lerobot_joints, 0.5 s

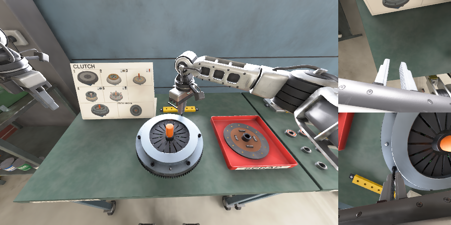R joints 84 19 -86 82 -96 91 -162, 487 -54 141, 0 0 -100, -70 72 0, 5. L joints 85 74 -72 95 -90 104 1, 419 419 232, 0 0 -100, -34 -94 1, 24. Torso joints 468. Base. Head 0 45. Camera 121 0 494, 71 0 -71, 0 -100 0
{"right_j1.pos": 84.3, "right_j2.pos": 19.1, "right_j3.pos": -85.9, "right_j4.pos": 81.7, "right_j5.pos": -95.6, "right_j6.pos": 91.4, "right_j7.pos": -161.9, "right_grip.pos": 5, "left_j1.pos": 85.5, "left_j2.pos": 73.5, "left_j3.pos": -71.5, "left_j4.pos": 94.9, "left_j5.pos": -89.7, "left_j6.pos": 104.4, "left_j7.pos": 1.1, "left_grip.pos": 22, "t1.pos": 468.4, "forward.pos": 0.0, "left.pos": 0.0, "turn_left.pos": 0.0, "pan.pos": 0.1, "tilt.pos": 45.0}

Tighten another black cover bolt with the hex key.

{"right_j1.pos": 83.4, "right_j2.pos": 19.3, "right_j3.pos": -85.3, "right_j4.pos": 81.5, "right_j5.pos": -96.4, "right_j6.pos": 91.6, "right_j7.pos": -133.1, "right_grip.pos": 0, "left_j1.pos": 85.5, "left_j2.pos": 73.5, "left_j3.pos": -71.5, "left_j4.pos": 94.9, "left_j5.pos": -89.7, "left_j6.pos": 104.4, "left_j7.pos": 1.1, "left_grip.pos": 22, "t1.pos": 468.3, "forward.pos": 0.0, "left.pos": 0.0, "turn_left.pos": 0.0, "pan.pos": 0.0, "tilt.pos": 45.0}
